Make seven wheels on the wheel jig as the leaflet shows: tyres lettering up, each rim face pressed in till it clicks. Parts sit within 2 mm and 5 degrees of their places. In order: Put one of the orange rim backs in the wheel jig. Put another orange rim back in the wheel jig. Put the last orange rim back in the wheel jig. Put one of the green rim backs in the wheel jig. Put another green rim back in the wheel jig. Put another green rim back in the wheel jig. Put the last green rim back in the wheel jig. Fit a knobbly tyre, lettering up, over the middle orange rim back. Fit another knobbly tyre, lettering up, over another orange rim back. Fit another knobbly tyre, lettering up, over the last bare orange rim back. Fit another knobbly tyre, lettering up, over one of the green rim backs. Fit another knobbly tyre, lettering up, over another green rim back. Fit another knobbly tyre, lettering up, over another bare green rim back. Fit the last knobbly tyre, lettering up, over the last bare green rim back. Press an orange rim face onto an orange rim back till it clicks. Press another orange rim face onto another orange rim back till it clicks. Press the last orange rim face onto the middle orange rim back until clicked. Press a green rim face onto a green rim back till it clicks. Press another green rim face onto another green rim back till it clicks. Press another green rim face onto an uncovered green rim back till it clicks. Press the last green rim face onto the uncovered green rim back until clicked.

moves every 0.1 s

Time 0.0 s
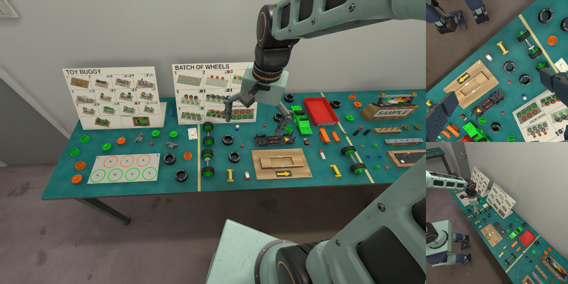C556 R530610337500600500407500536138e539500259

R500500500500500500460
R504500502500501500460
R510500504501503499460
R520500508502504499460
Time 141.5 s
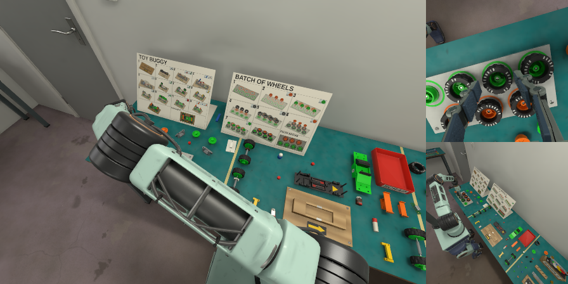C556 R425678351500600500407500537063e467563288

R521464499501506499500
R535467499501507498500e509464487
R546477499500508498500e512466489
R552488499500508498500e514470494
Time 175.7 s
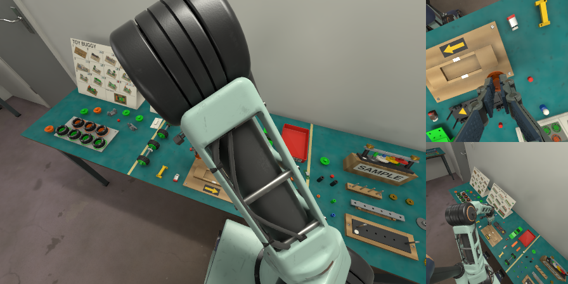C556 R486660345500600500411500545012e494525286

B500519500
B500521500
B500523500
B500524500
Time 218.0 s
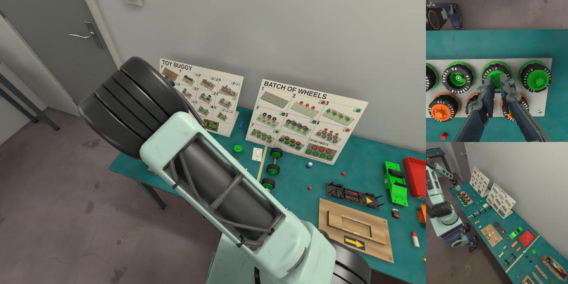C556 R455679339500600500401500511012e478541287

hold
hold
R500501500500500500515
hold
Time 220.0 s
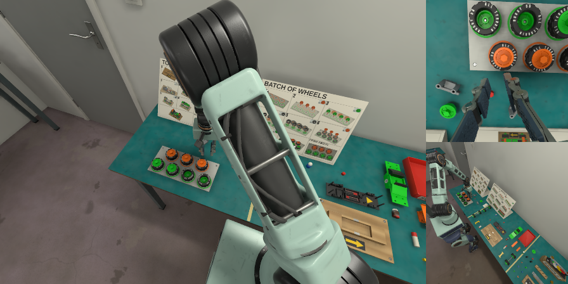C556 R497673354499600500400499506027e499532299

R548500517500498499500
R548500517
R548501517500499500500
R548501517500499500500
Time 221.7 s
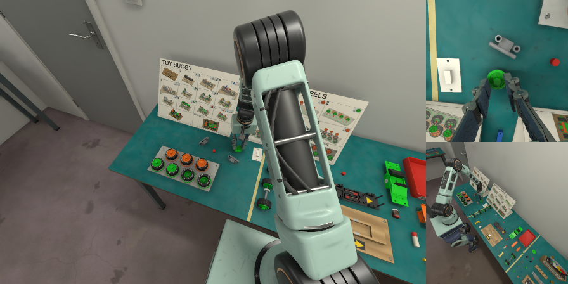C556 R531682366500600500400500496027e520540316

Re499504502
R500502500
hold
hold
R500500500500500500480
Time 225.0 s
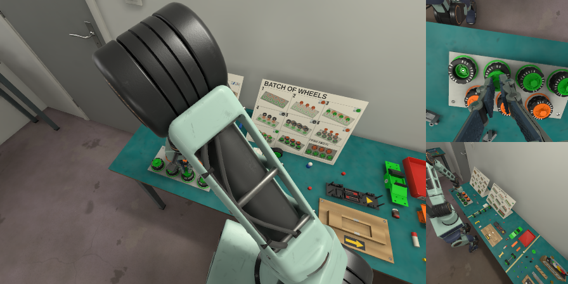C556 R473672331500600500400500496012e489528285

hold
R500500500
hold
hold
R500503501
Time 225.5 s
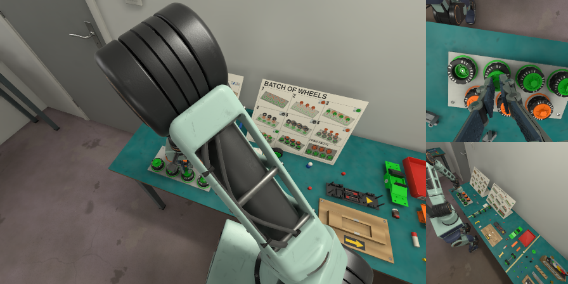C556 R473672332500600500400500496012e489529286

R500506501
R500507501
R500507500
R500507499
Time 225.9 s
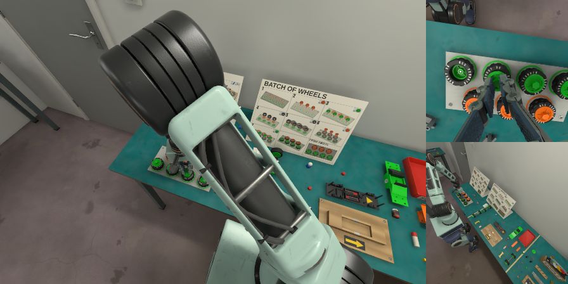C556 R473676332500600500400500496012e488531287

R500508500
R500508500
R500508500
R500507500
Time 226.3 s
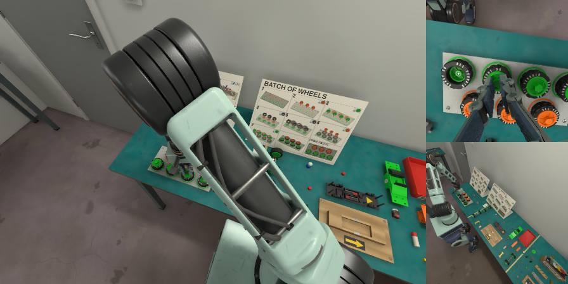C556 R473679332500600500400500496012e487533289

R500508500
R500511500
R500512500
R500513500
R500512500
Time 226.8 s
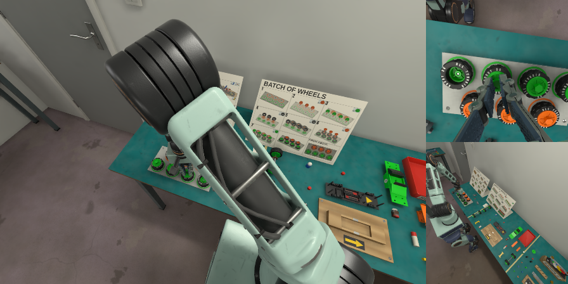C556 R473679333500600500400500496012e487533291

R500507500
R500502500
R500498500
R500495500
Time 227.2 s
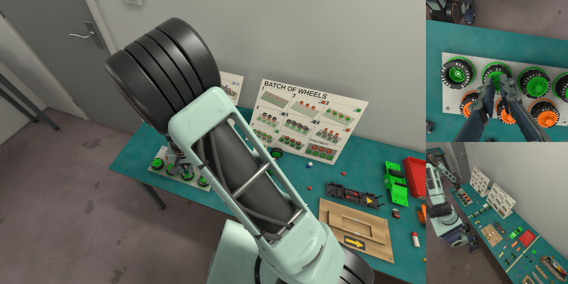C556 R473679332500600500400500496012e488533289

R500495500
hold
hold
R500503500
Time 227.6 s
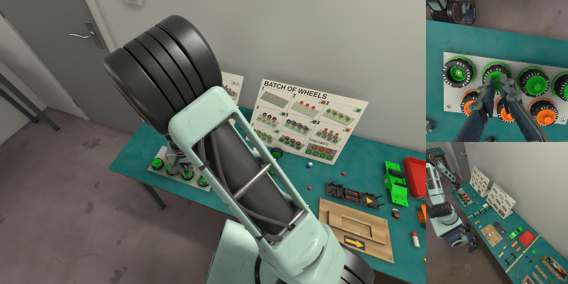C556 R473678332500600500400500496012e488532289

R500505500
R500504500
hold
hold
R500501500500500500515
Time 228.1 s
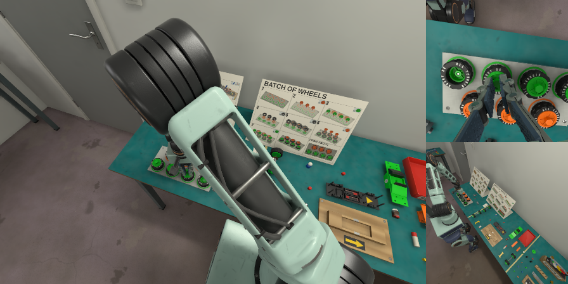C556 R473679332500600500400500496012e487533290

hold
hold
R500500500
hold
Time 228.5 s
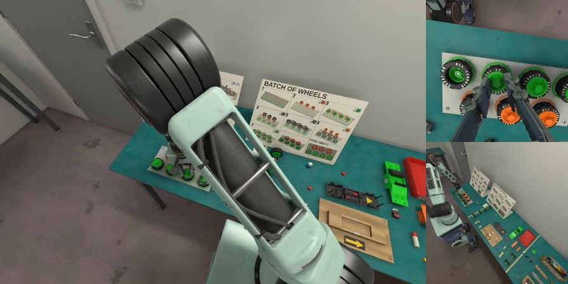C556 R473679332500600500400500496027e487533290

hold
R500497500
R501491500
R504482500
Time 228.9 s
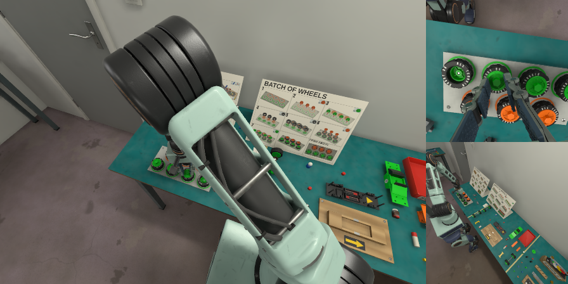C556 R473677332500600500400500496027e488532289

R511473499e510481486
R524472499500499500500
R539478499
R550486499500499500500
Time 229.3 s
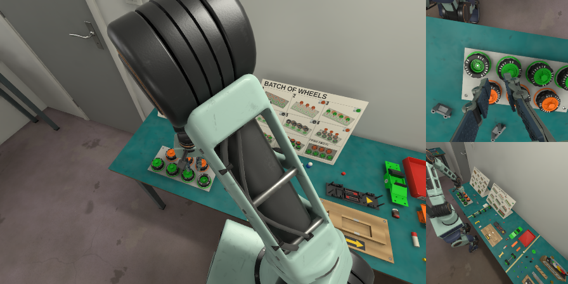C556 R484666332500600500400500495027e496522285

R553493498
R554498499
R555500499500499499500
R554501498
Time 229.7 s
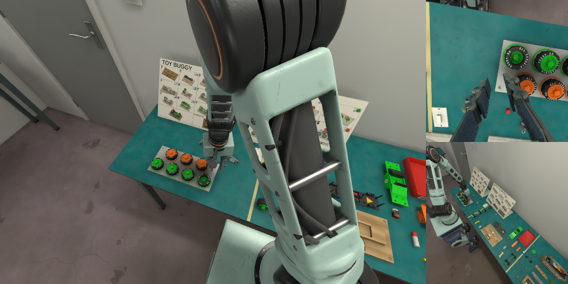C556 R507664331499600500400499494027e510517288

R555500498500499499500
R555500498
R555501499
R554501499500499500500e528499508
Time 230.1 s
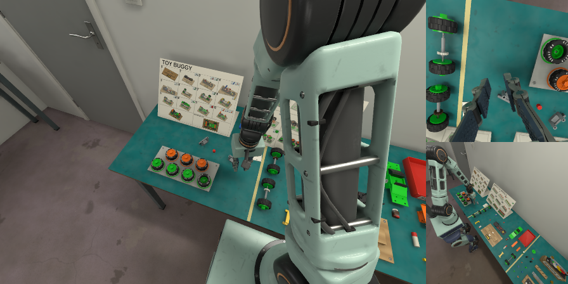C556 R531664330500600500400500493027e525515292

R555500498e529500507
R554500498500499499500e531500506
R554500498
R556500499500499499500
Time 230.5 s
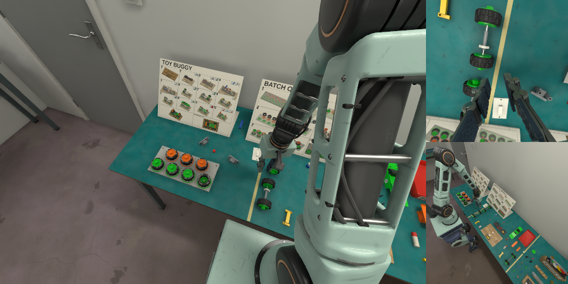C556 R555664329499600500400499491027e539515295

R555500499
R554500498500499499500
R555500498500499499500
R554500498
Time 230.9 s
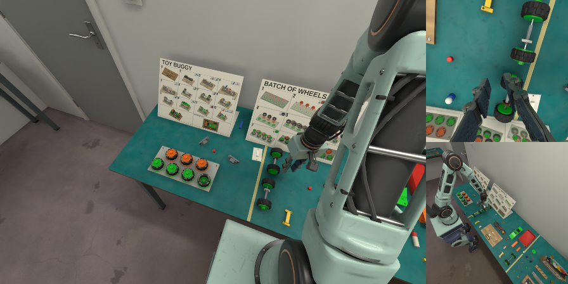C556 R578664328499600500401499490027e553516296

R555500498500499499500
R554500498
R555500498500499499500e526510502
R555500498e526512502
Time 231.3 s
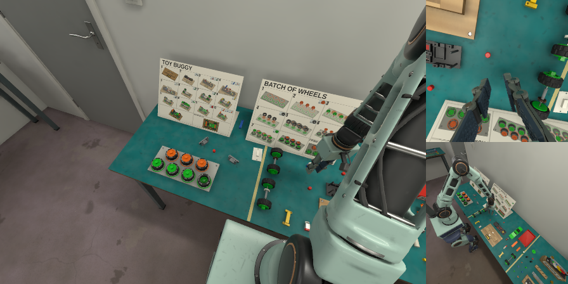C556 R603664327500600500401500488027e566520296

R553500498e527512501
R554499498501499499500e527513500
R555499498
R554500498500499500500
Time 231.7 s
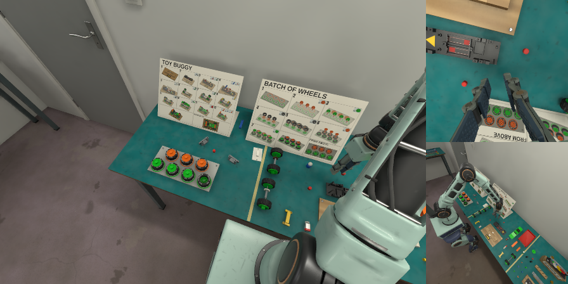C556 R626664326500600500401500487027e579526296

R555500498
R555500498500499499500
R554500498
R554500498501499499500
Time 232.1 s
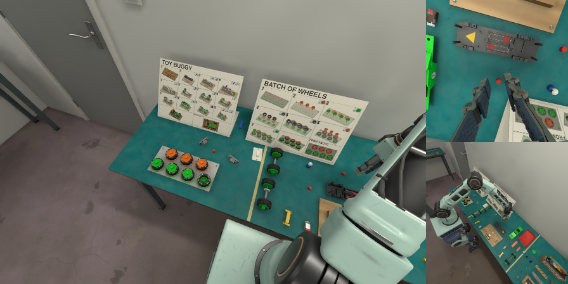C556 R650664326499600499401499486027e592536296

R555501498
R549501498500499499500
R541502499500499499500
R532503499
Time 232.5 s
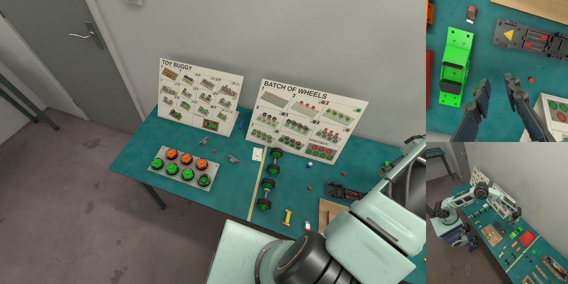C556 R671665325499600499401499484027e604548294

R521505499
R511504500501499499500
hold
hold
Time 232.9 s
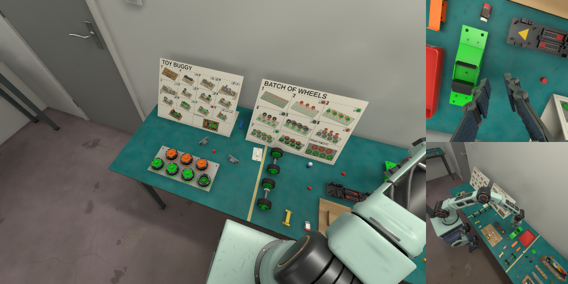C556 R677666324500600500401500483027e608553292

hold
hold
hold
B500498500
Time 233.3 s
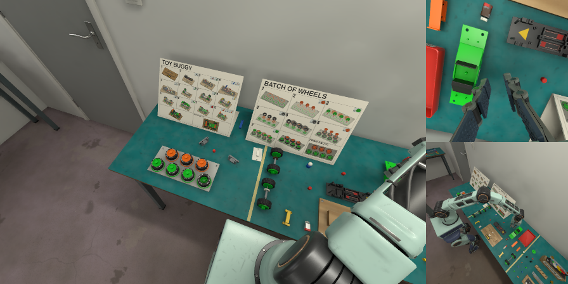C556 R677666324500600500401500483027e607553293

B500495500
B500490500
B500486500
B500482500
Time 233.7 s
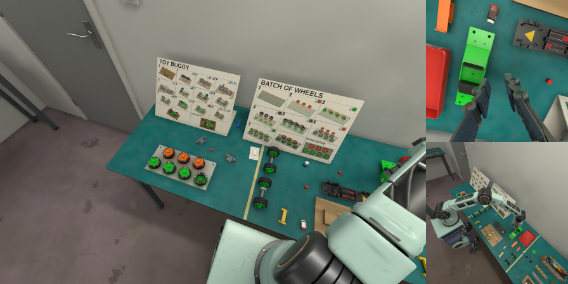C556 R677666324500600500401500483027e607553293

B500478500
B500475500
B500472500
B500470500
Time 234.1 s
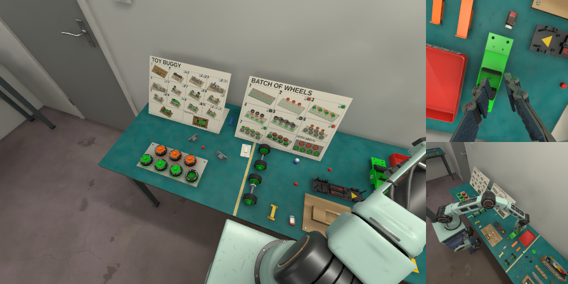C556 R677666324500600500401500483027e606553293

B500468500
B500466500
B500464500
B500463500
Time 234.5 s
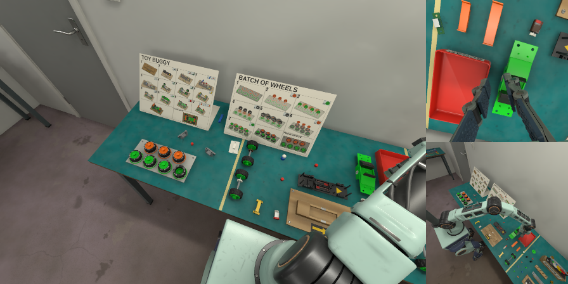C556 R677666324500600500401500483027e606553293

B499462500
B499462500
B500462500
B500463500
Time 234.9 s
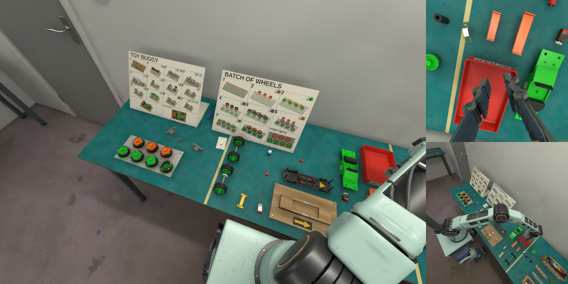C556 R677666324500600500401500483027e606553293

B500464500
B500465500
B500468499
B500470499
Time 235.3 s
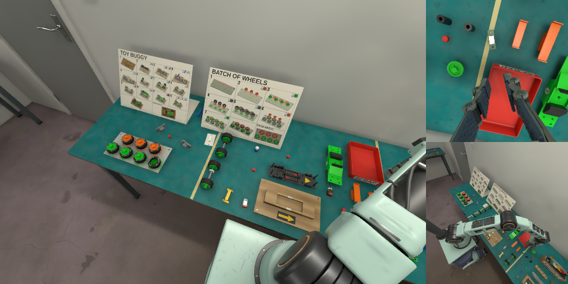C556 R677666324500600500401500483027e606553293

B500473500
B500476501
R500500500 B500479500
B500483500
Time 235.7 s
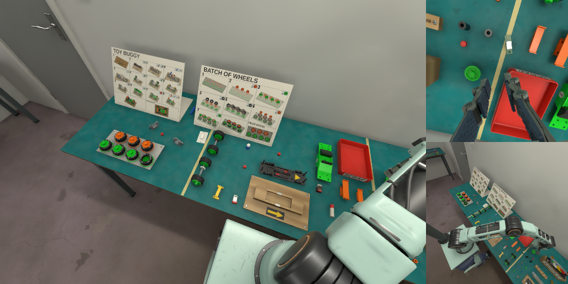C556 R677666324500600500401500483027e607553293

B500487500
B500491500
B500494500
hold
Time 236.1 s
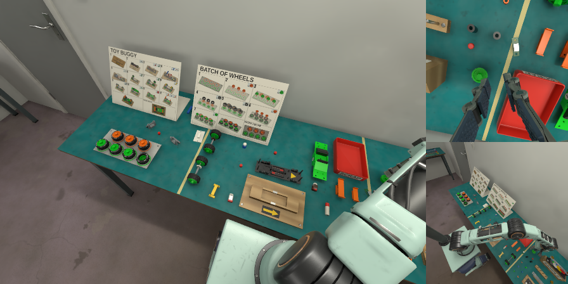C556 R677666324500600500401500483027e607553293

hold
hold
R505500501
R512502502
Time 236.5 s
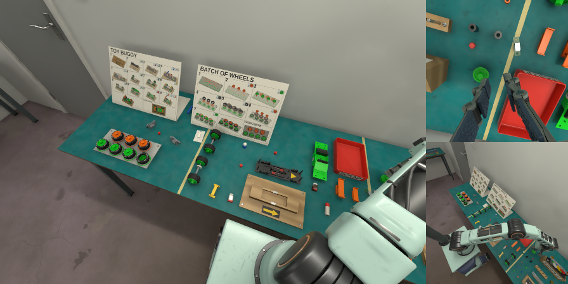C556 R679666325500600500401500483027e608553292

R520507504
R524513504
R521520503
R514525503
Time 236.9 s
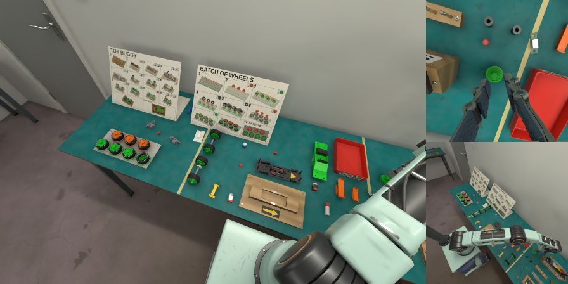C556 R687673326499600500401499483027e614567292

R507521502
R503514501500500499500
hold
R500502500
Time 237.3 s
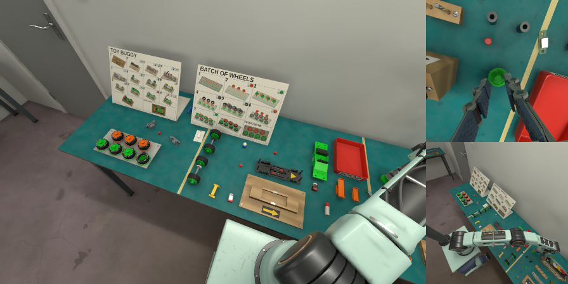C556 R689678327500600500401500483027e616574292

hold
hold
R499507501
R498513501
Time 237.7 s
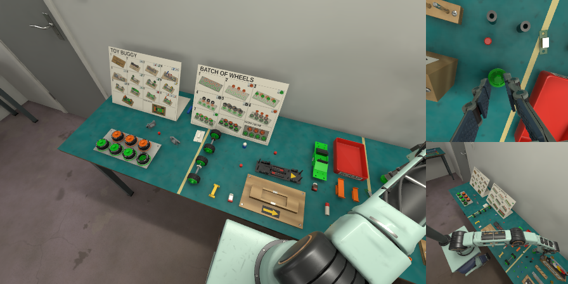C556 R689680327500600500401500483027e616574292

R498514501
R500510501
hold
R500502500
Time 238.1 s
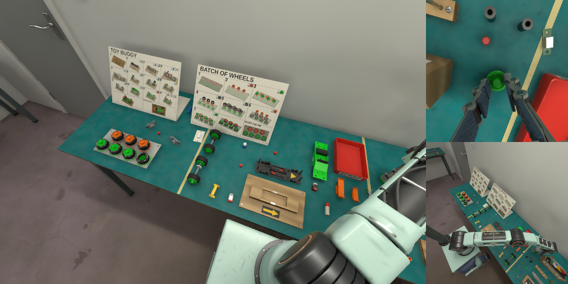C556 R688684327500600500401500483027e616577292

hold
hold
R500499500500499500480
hold
hold
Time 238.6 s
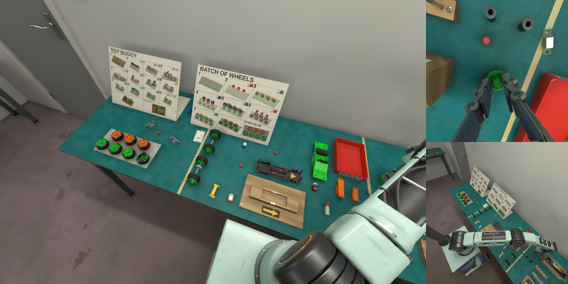C556 R688684327500600500402500483016e616577292

hold
hold
hold
hold
hold
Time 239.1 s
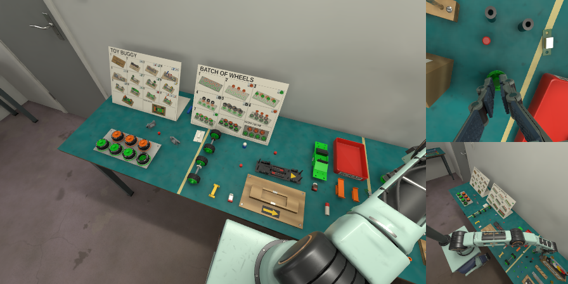C556 R688684327500600500402500482012e616577292

R500494500
R499486500500501500500
R496474500
R491467501500501501500
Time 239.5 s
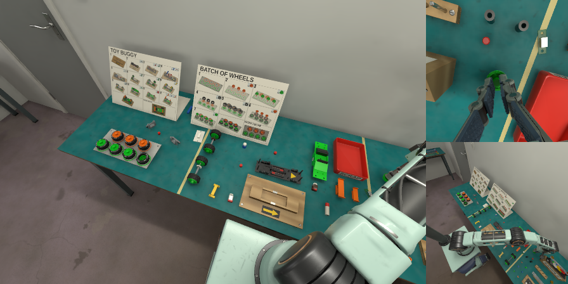C556 R688678327501600500401501483012e615571292

R477464502500502501500
R463468503
R453477505499501500500
R449488505499502501500
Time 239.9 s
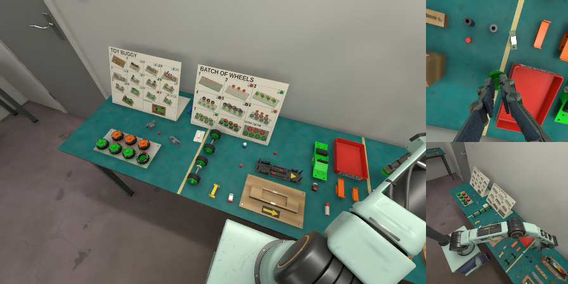C556 R673664329501600501401501486012e605550294

R447496505e468467509
R446499505499501501500
R445500505499501501500
R445501506500502501500
